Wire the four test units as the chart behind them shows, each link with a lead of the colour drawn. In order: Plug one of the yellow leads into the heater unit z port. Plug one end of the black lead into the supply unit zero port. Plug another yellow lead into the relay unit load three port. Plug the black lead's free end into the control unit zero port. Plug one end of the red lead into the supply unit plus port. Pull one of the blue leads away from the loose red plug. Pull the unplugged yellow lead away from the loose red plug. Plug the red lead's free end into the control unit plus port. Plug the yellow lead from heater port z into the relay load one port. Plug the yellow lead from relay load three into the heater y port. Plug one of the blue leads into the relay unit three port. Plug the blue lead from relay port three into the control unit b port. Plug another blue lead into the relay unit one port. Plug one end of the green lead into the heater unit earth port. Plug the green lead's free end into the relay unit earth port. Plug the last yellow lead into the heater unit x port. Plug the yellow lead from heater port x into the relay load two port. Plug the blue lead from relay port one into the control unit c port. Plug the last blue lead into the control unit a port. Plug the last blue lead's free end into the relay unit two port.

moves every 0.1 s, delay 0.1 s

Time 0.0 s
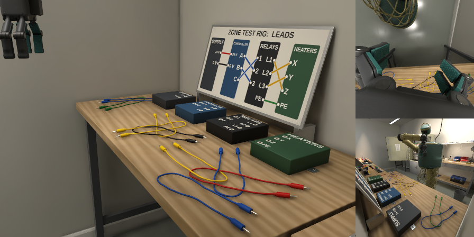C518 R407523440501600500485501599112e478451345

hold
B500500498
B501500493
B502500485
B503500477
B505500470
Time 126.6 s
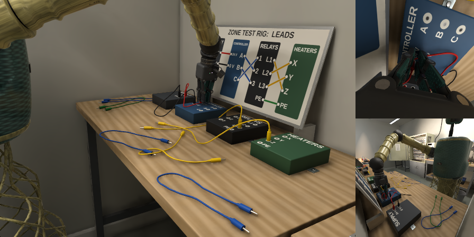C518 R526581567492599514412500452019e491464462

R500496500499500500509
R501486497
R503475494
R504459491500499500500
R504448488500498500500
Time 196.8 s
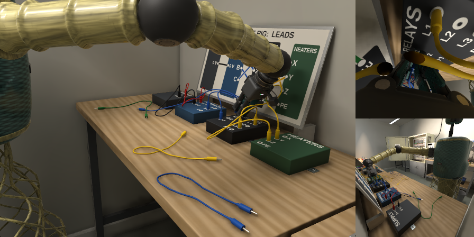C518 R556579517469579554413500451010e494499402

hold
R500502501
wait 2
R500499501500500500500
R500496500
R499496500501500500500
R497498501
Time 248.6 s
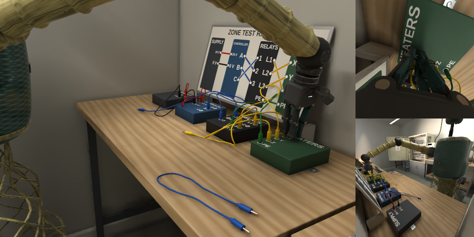C518 R584580465492599514413500451010e491474407

R499499501
R500496501
R500494500500500500509
R502487497
R503476493
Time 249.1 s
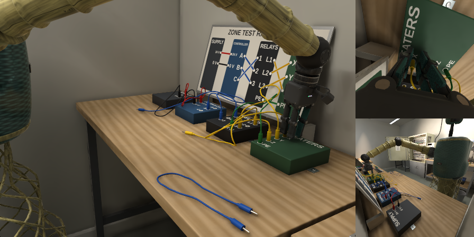C518 R584579465492599513413500451020e491473407

R501460491499503500500
R496450493498507499500e487474489
R485452503496515498500
R476463511495522499500
R475477514495526499500
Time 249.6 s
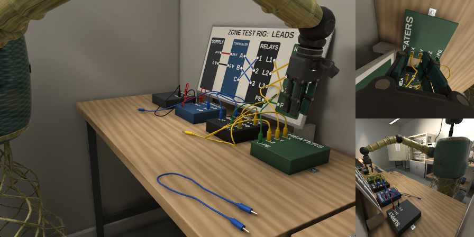C518 R583560462496599511408500462028e485461403

R478489512495528500500
R480495510496529501500
R481497510497529501500
R481498510497528501500e492479515
R481498510496528501500e492480518
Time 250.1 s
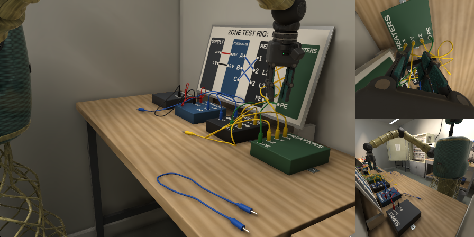C518 R571553469500600505401500513028e478444408

R482498510496528501500
R482498509497529502500
R481497509497529502500
R481497510497528503500
R480497511497528504500
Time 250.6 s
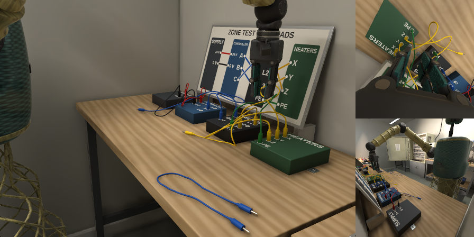C518 R561552473499600499421500562028e473433419

R480498510497528504500e494487522
R480499510496528505500e495489521
R480498510497528506500
R480498511498528506500
R479497511498528506500
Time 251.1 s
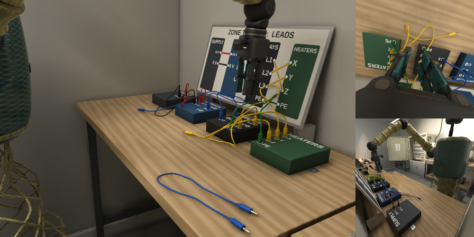C518 R551551479490599496464500593028e470426431

R479497511499528507500
R479497511500527507500
R478498511501527508500
R475497513502526510500e496497498
R469497517504523514500e500501491
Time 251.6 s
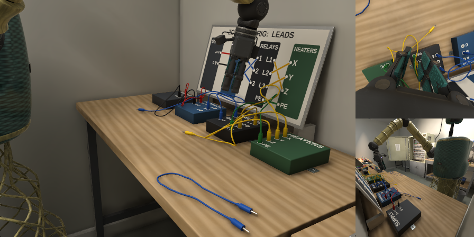C518 R539550485478597504515500599028e466421437

R464496519506520518500e503505484
R460497521509516521500e508511477
R459503522511512523516
R464521520512510521500
R471541517511509517500
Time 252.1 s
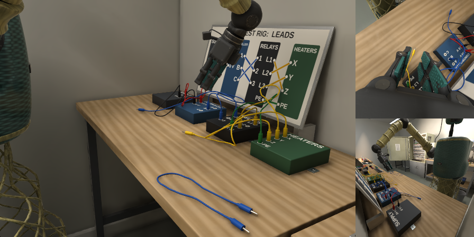C518 R520549495452584526549501587030e468425429

R483555511508508511500
R492560506504506505500
R496554503502505502500
R498544503502504501500
R499531501501503500500
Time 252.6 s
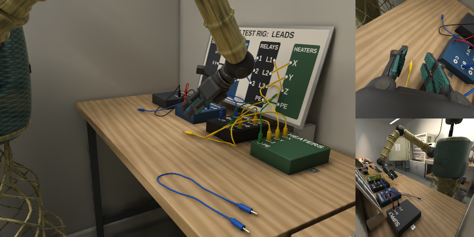C518 R511576501443570542560501580044e482445425

R499520500e507514497
R499509501
hold
hold
hold
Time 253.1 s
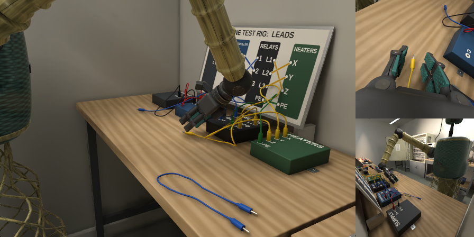C518 R511586501444570545562501578044e486452424

R500502500501494500500
R500505500501488500484
R500508502500491500500
R499508503
R497507502
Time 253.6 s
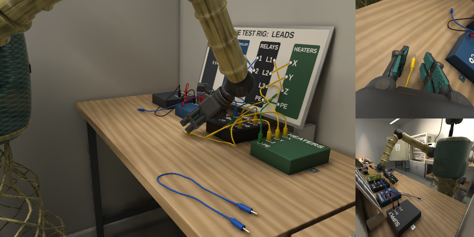C518 R511588501439569538553500585030e488454428

R498506502
R498506503
R499505503
hold
R499501500500500499490
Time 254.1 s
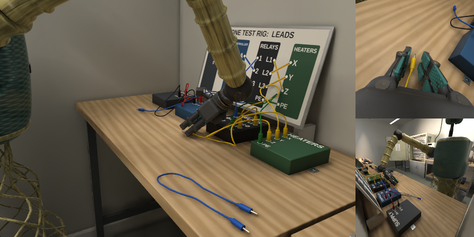C518 R510591502439569538553500585028e489457430

R499501500500500499491
hold
R500501501
R500501501501500500481
hold
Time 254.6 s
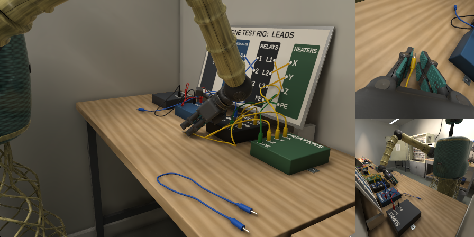C518 R510591502439570538553500585019e489456430

hold
R500501501500500500500
hold
hold
R500488500
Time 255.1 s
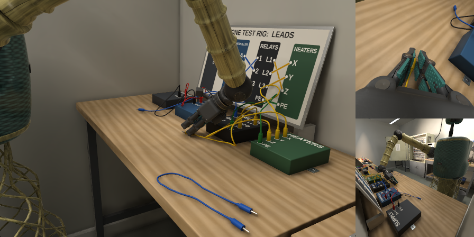C518 R510591502439569538553500585010e489457430

R497476498500499500500
R486470489499491499500
R473471479499482498500
R468475471499476497500
R469477467498472497500
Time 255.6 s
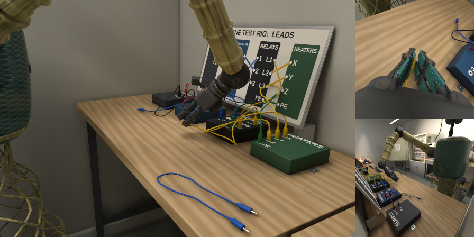C518 R504580498436571530542499591010e484447428

R477471465498470496500
R485462466499471496500e476466498
R490454465499475495500e471464489
R497451463499482494500e466463481
R515459466500498490500
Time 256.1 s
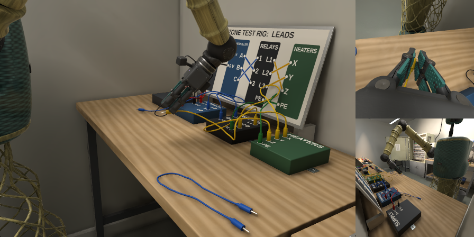C518 R493563480435576497494499600010e471429426

R534470471500513487500
R550480477499521486500
R559487482498522485500
R561491486497522484500e495495498
R559491489496522482500e495493505
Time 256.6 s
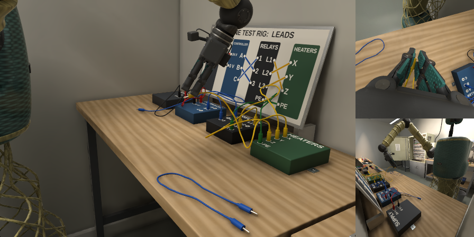C518 R513547465455589506514500599010e459418415

R547493498494520480500e490485522
R534496510491518478500e485478541
R525499522488517477500
R522500529487517478500e485480571
R521502532486517479500e488488571
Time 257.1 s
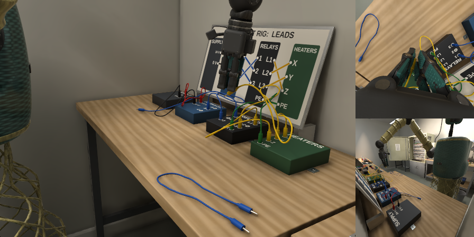C518 R536545466492600504548500588010e453410430

R521503532486516480500e490496573
R521503532484516481500e491503580
R520502533483516482500e492512585
R520503534482516483500e494521586
R520506533481516484500e499531580
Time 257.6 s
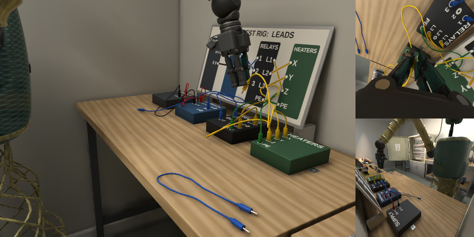C518 R548546482523594475573500569010e449410470

R518519532481515486500e505543577
R514532531483513488500e507553576
R507540523489508492500e507548558
R500540513e508534533
R496531504e507521516
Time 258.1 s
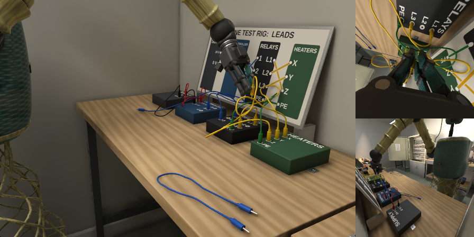C518 R557557498532575443587500549010e452431507

R497521501500500500500e505513508
R498518502
R499517502
R499514501
R500510500
